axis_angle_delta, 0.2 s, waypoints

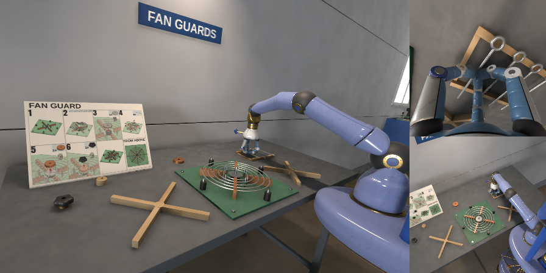R 667 -8 22, -1 0 -100, 0 -100 0, 0, tips 0 -11 131, 5 4 132, -5 3 132. Base. Camera -95 904 395, 77 -59 -25, -58 -81 10

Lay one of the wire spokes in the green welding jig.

position: -0.5 0.5 3.5; rotation: -0.04 0.01 -1.00 0.5; thumb: 0.0 0.3 -0.1; index: -0.4 -0.3 -0.3; middle: 0.4 -0.3 -0.3
base: 0.0 0.0 0.0
